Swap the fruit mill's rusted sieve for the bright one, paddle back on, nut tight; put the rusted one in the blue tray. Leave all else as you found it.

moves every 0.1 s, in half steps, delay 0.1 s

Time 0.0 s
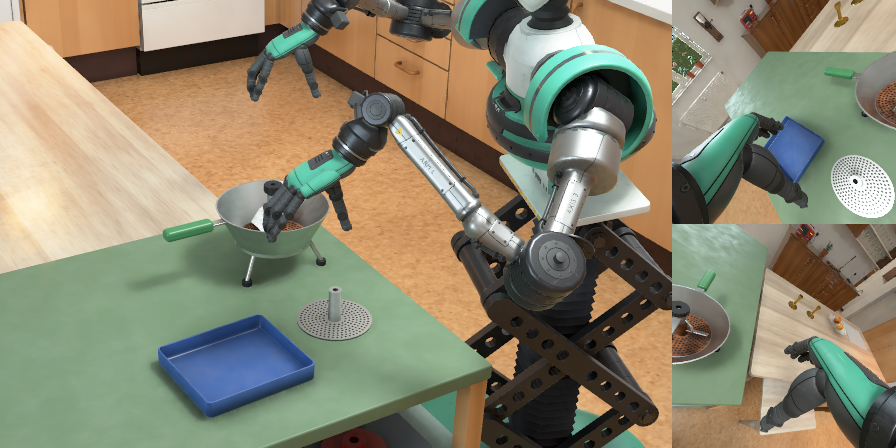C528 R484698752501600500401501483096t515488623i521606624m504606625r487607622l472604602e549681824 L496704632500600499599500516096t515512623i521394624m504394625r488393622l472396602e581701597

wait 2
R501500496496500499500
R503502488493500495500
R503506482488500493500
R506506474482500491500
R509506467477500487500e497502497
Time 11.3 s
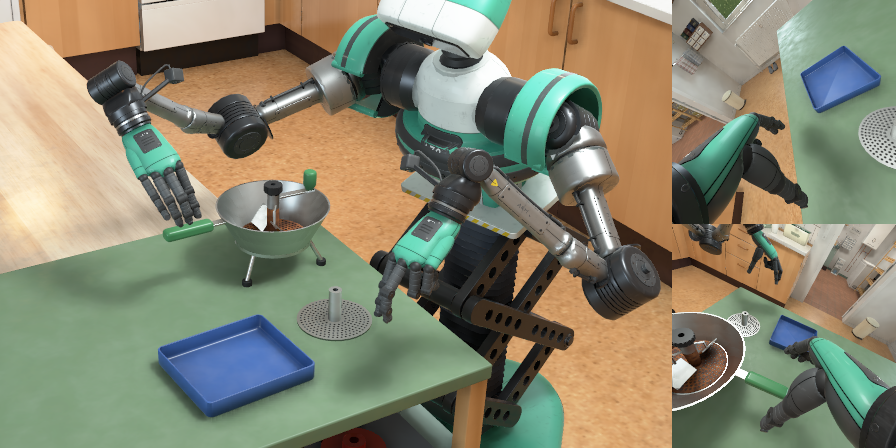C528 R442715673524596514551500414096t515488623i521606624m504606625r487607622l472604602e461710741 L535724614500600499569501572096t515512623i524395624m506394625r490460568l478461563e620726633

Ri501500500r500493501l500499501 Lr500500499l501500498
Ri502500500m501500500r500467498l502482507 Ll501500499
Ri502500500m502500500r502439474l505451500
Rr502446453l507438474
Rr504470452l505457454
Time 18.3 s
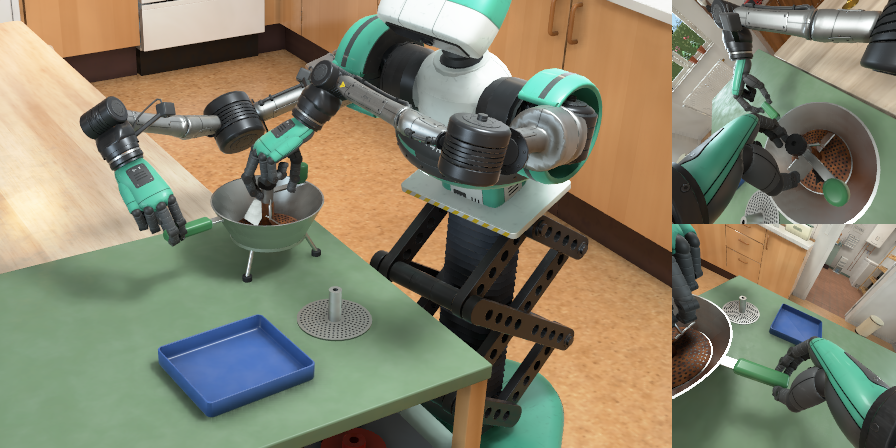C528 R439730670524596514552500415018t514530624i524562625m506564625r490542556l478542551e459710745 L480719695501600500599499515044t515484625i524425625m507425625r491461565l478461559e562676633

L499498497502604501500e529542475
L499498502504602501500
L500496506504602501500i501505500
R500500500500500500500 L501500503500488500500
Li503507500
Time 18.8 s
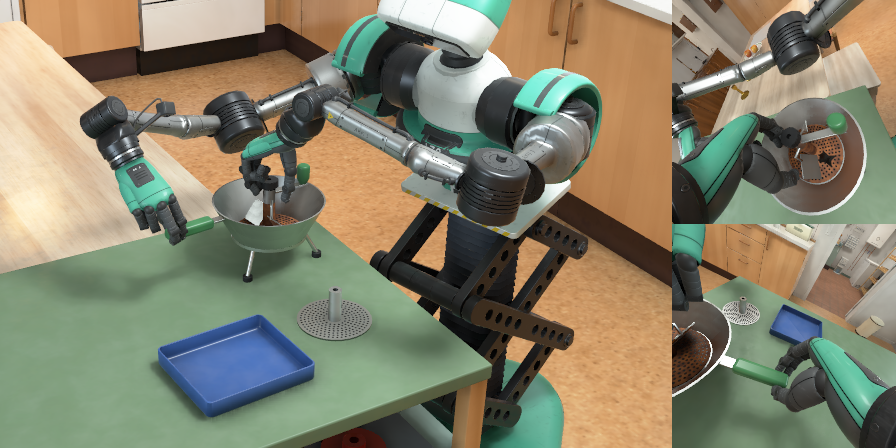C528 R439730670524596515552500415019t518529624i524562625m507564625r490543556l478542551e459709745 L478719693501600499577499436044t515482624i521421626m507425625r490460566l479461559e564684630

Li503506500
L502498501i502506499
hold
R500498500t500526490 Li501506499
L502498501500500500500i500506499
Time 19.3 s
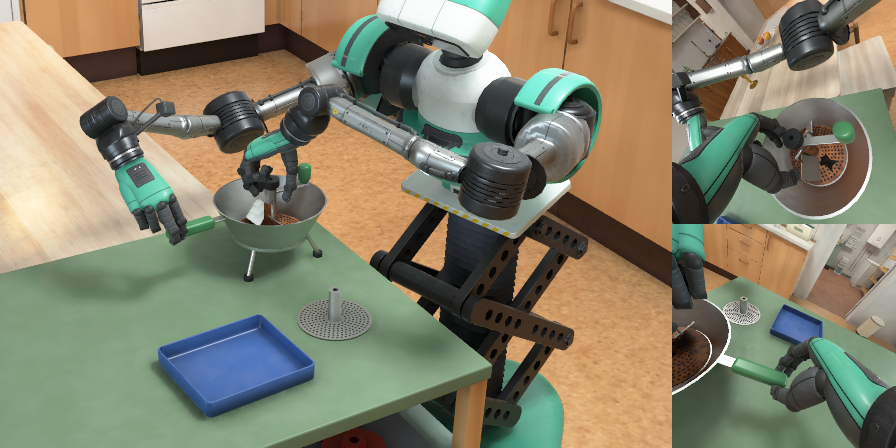C528 R439729670524596515552500415019t517529624i524562625m506564626r490543556l478542551e459709745 L479719693501600499590499456043t515482624i525424626m507425625r490460566l479461559e565682630

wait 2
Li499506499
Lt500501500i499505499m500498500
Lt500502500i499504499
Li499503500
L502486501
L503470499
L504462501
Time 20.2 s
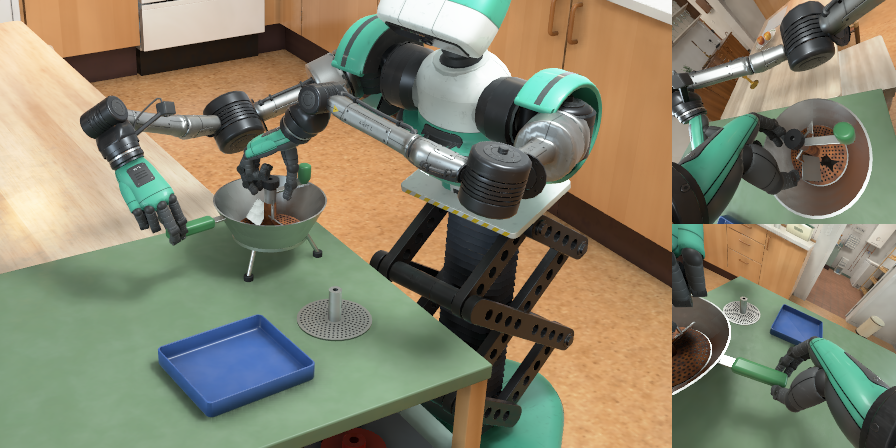C528 R439729670524596515552500415019t517529624i524562625m506564626r490543556l478542551e459709745 L479715693500600498590499456045t515484624i523424626m507423625r490460566l479461559e565680630

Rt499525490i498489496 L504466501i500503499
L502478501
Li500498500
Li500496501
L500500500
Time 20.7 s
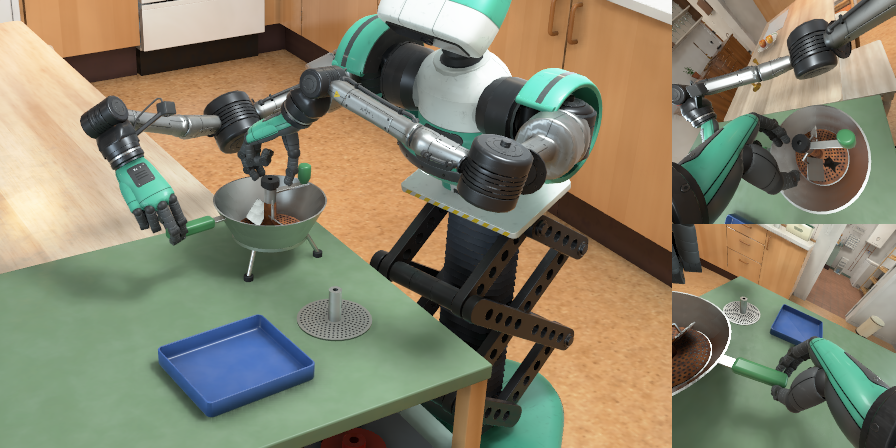C528 R439729670524596515552500415019t516529624i523562625m506564626r490543556l478542551e459709745 L479711693501600499590499456045t515484624i523425625m507423625r490460566l479461559e565679630

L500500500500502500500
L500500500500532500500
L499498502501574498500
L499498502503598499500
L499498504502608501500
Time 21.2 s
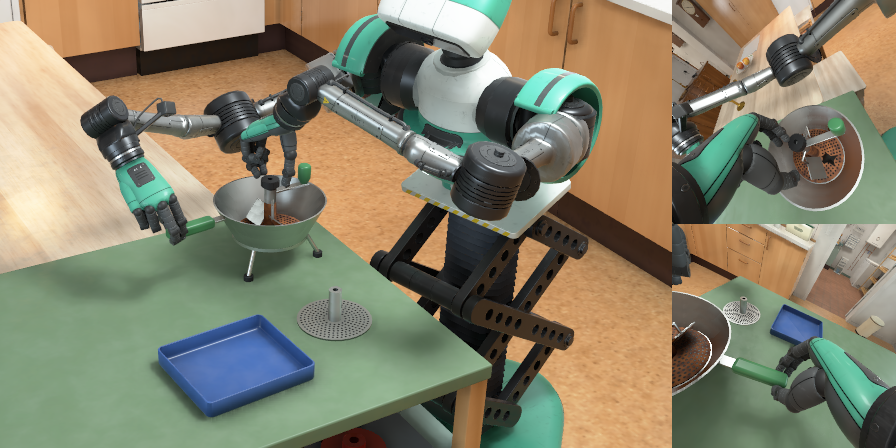C528 R439729670524596515552500415019t516529624i523562625m506564626r490543556l478542551e459709745 L479711693501600499561498421046t515484624i523423626m507423625r490460566l479461559e561685633

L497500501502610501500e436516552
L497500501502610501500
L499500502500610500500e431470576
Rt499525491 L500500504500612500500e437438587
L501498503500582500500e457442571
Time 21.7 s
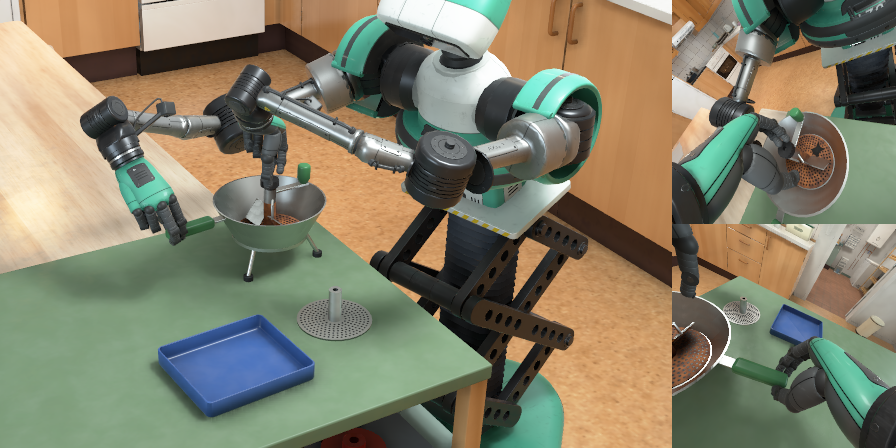C528 R439729670524596515552500415019t516529624i523562625m506564626r490543556l478542551e459710745 L479711694499600500462500407046t515484624i523423626m507423625r490460566l479461559e543681651

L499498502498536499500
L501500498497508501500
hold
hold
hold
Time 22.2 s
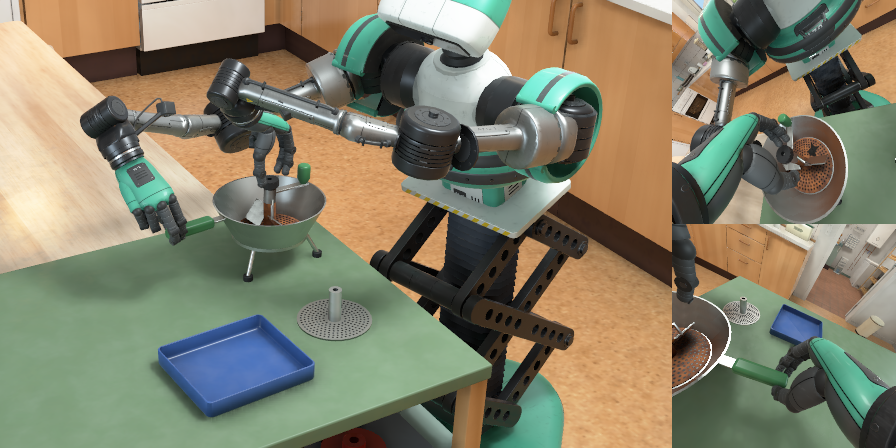C528 R439729670524596515552500415019t516529624i523562625m506564626r490543556l478542551e459709745 L479711694499600500448499415046t515484624i523423626m507423625r490460566l479461559e541678655

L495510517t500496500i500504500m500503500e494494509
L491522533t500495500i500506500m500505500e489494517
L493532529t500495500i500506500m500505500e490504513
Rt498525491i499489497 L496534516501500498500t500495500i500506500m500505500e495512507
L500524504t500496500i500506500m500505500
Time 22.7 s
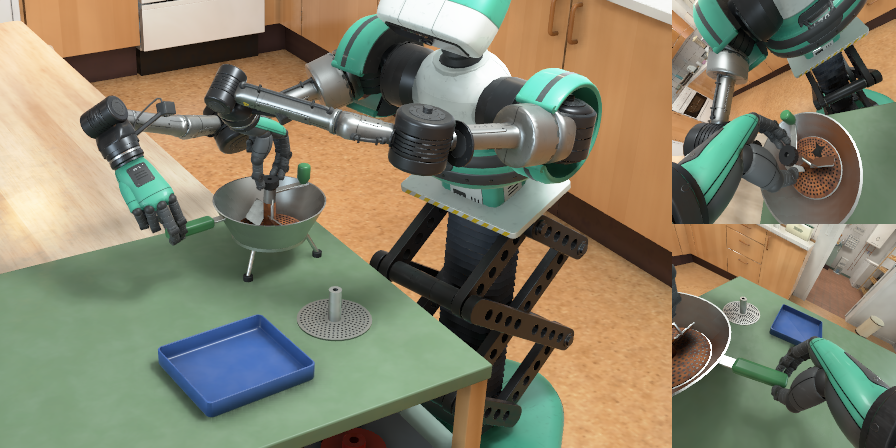C528 R439729670524596514552500415019t516529624i523562625m506564626r490543556l478542551e459709745 L478717700500600499448499415034t516478625i523430626m507429625r490460566l479461559e540678658

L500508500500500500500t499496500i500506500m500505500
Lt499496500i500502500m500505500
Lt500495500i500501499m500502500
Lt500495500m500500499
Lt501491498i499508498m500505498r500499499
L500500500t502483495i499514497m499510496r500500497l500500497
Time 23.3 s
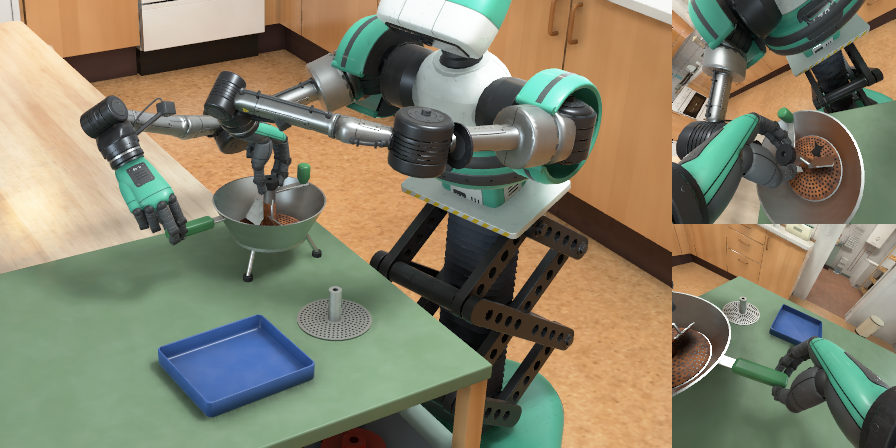C528 R439729670524596514552500415019t515529624i524562626m506564626r490543556l478542551e459710745 L478719700500600499448499415025t515473625i524433626m507432625r490460566l479461559e540679658

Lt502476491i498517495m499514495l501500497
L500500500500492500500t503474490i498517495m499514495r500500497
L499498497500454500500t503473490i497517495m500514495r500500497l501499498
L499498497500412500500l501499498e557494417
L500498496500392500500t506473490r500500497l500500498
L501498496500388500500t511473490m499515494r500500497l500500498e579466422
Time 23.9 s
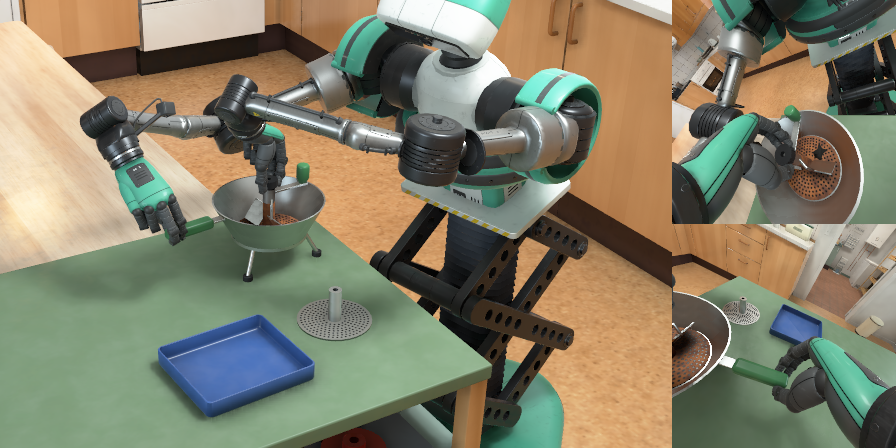C528 R439729670524596514552500415018t514530624i524562626m506564626r490543556l478542551e459710745 L477719700500600499488499401022t507471623i525436626m507433626r491460561l479460555e549678644

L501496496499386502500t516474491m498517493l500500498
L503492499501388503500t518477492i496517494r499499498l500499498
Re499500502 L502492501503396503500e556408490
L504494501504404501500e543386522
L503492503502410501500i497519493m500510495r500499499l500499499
